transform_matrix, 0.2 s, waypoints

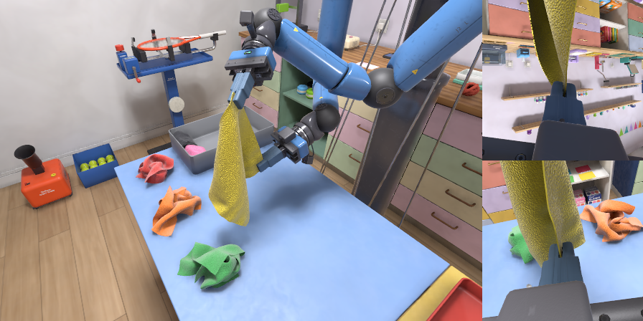R 518 -24 171, 94 -8 -34, -8 -100 2, 2. L 587 -19 375, 74 51 -44, -47 86 21, 2. Base. Camera 850 402 607, -42 -66 -62, -83 56 -3
right matrix: 0.344 -0.076 0.936 0.518 -0.006 -0.997 -0.079 -0.024 0.939 0.022 -0.344 0.171; gripper: 0.002
left matrix: -0.489 -0.468 0.736 0.587 -0.053 0.859 0.510 -0.019 -0.871 0.210 -0.445 0.375; gripper: 0.002
base: 0.000 0.000 0.000

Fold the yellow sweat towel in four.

right matrix: 0.382 0.068 0.922 0.515 0.256 -0.966 -0.035 -0.049 0.888 0.249 -0.386 0.181; gripper: 0.004
left matrix: -0.392 -0.483 0.783 0.582 -0.287 0.873 0.395 0.011 -0.874 -0.070 -0.480 0.372; gripper: 0.000
